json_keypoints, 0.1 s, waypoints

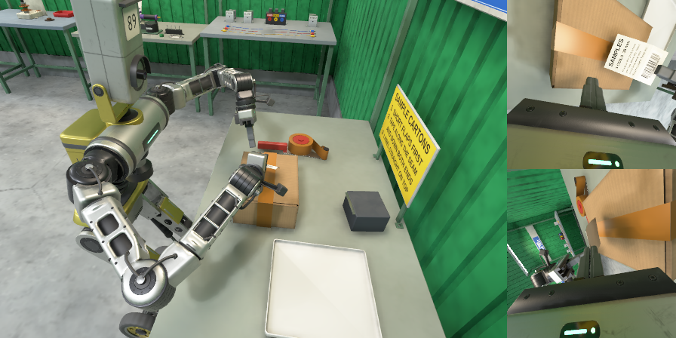R 446 5 206, 14 88 -44, -8 -44 -90, 0. L 393 153 185, 23 -40 -89, 2 -91 41, 0. Base. Camera 495 -676 753, -9 77 -63, 99 13 2
{"right": {"points": [429.0, -101.2, 259.8, 446.4, 9.4, 215.4, 444.8, 0.6, 197.5]}, "left": {"points": [365.3, 200.5, 291.6, 393.4, 143.7, 189.2, 393.1, 162.0, 181.0]}, "base": [0.0, 0.0, 0.000]}

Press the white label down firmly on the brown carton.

{"right": {"points": [409.0, -107.5, 252.7, 407.8, 5.3, 210.6, 408.0, -3.3, 192.2]}, "left": {"points": [364.7, 200.1, 291.6, 393.5, 144.0, 189.1, 393.1, 162.3, 180.9]}}
